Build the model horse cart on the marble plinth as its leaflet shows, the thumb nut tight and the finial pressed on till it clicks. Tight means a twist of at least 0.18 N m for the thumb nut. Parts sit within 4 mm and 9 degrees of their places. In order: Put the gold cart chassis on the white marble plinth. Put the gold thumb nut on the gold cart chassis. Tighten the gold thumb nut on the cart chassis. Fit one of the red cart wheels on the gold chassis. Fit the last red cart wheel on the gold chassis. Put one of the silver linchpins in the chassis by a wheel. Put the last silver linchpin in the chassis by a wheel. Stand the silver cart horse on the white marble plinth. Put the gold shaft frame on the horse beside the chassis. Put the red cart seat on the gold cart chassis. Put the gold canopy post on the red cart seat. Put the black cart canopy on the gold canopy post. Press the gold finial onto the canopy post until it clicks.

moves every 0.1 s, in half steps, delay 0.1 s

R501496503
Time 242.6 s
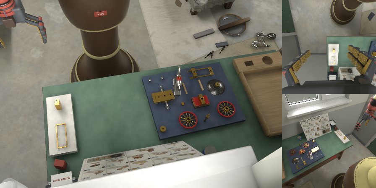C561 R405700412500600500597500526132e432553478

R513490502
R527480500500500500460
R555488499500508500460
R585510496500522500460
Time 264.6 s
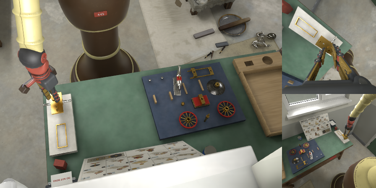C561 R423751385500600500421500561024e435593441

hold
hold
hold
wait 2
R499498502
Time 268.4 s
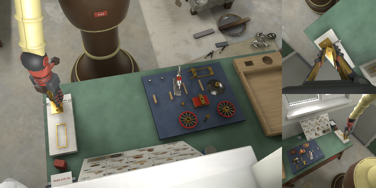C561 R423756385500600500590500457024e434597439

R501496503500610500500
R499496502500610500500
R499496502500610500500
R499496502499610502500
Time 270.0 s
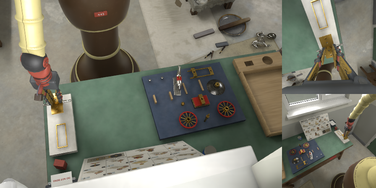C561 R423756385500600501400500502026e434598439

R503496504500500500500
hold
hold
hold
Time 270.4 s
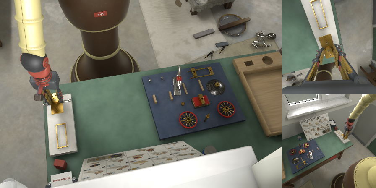C561 R423756385500600501400500502033e434598439

R501496503498454499500
R501496503498408499500
R501496503500388500500
R501496503500388500500
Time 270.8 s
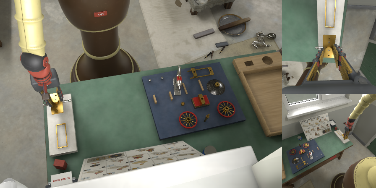C561 R423756385500600500408500461033e434597439

R502496501500388500500
R501496503500388500500
R501496503501388498500
R501496503501388498500
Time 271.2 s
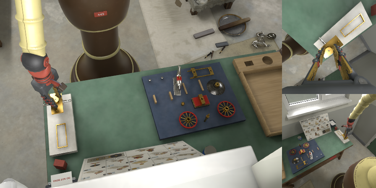C561 R423756385500600501476501403033e435598439

R501496503500388500500
R501496503500386500500
R501496503500386500500
R502496501499388497500
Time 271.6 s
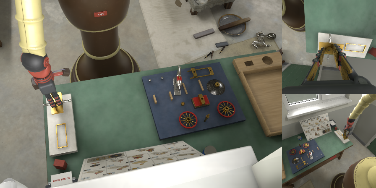C561 R423756385500600501547501411033e435597439

R501496503501388498500
R501496503500388500500
R501496503500388500500
R501496503500388500500
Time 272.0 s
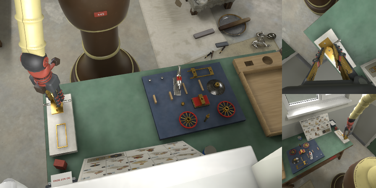C561 R423756385500600501599500484033e435597439

R502496501498388499500
R502496501498388499500
R501496503500388500500
R501496503500388500500
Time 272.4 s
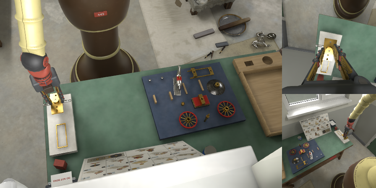C561 R423756385500600500579500561033e434597439

R501496503500388500500
R501496503500388500500
R503496504500386500500
R504496502500386500500
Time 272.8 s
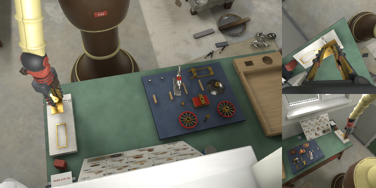C561 R423756385500600500509500600033e435597439

R502496501500388500500
R501496503501388498500
R501496503501388498500
R501496503498396499500
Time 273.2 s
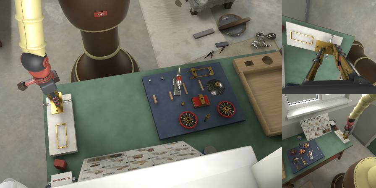C561 R423756385500600501433499574033e434597439

R501496503498434499500
R501496503500474500500
hold
R501496503500500500481
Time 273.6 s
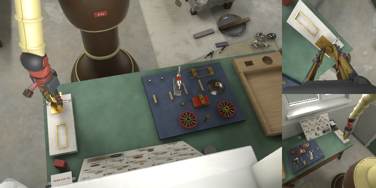C561 R423756385500600501414500551033e434597439

hold
hold
hold
hold
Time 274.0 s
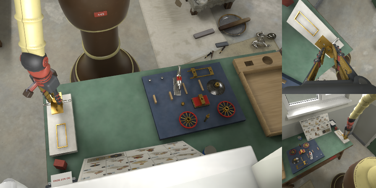C561 R423756385500600501414500551025e434597439

hold
hold
hold
hold
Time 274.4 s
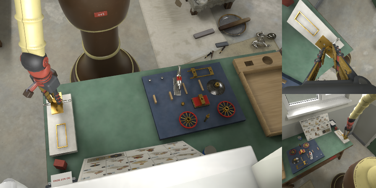C561 R423756385500600501414500551024e434597439

hold
R500496504499546502500
R500496504499592502500
R500496504501612503500
